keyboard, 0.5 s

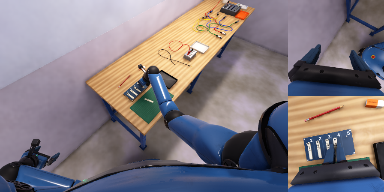R -24 752 593, -34 89 30, 67 1 74, 11. L -515 732 114, -16 88 45, 91 31 -27, 94. Base. Head -11 57. Camera 806, 0 84 54, 100 0 0

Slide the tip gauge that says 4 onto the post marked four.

R> a1 f8 w7 q1 x11
